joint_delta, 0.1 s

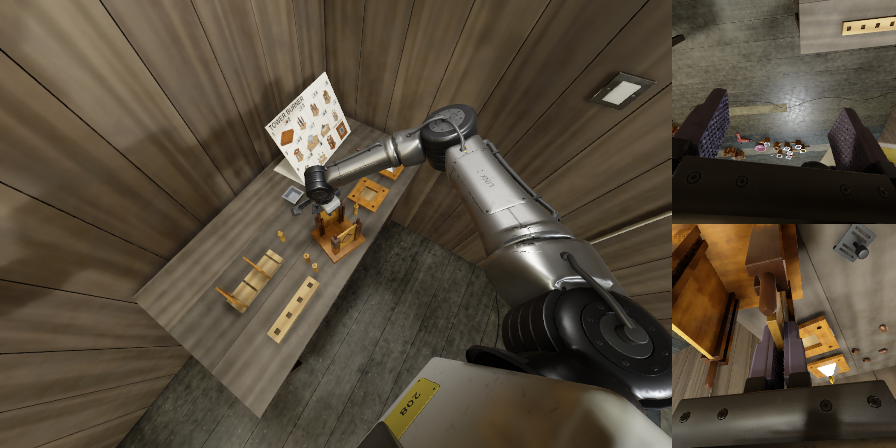R joints 81 41 -113 91 74 -71 -30, 530 -285 982, 0 -22 -98, 100 -5 1, 5. L joints 160 68 -127 114 124 -108 44, 352 380 1467, 0 0 -100, 0 -100 0, 94. Torso joints 517. Base. Head -40 63. Camera 208 -41 1646, 35 -29 -89, -65 -76 0

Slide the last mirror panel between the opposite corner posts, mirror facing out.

R476490499477487518499495 B500500500 E500500
